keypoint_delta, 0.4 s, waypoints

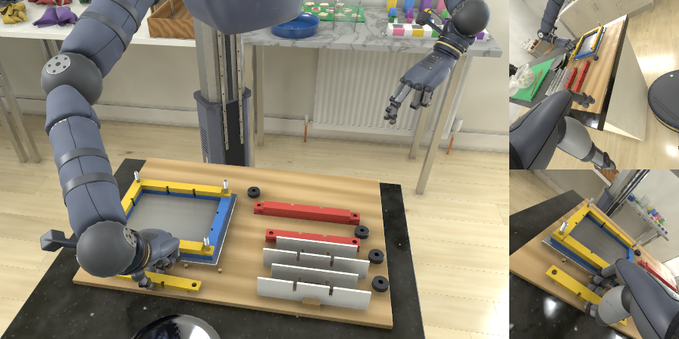R -194 609 463, 0 100 0, 20 0 98, 15, tips 15 31 124, 23 61 125, 6 61 125, -10 40 64, -21 39 58. L 348 489 829, 0 100 0, 86 0 52, 96, tips 15 12 123, 24 -105 124, 6 -106 125, -10 -40 67, -21 -39 60. Base. Camera 635, -1 62 78, 100 2 0

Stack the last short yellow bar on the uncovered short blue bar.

R499489500505500515499500485t503527490i498486495m499487494r500500496l501501497 L500500501499501499500499497t500500500i500500500m500500500r500500500l500500500 B500500500
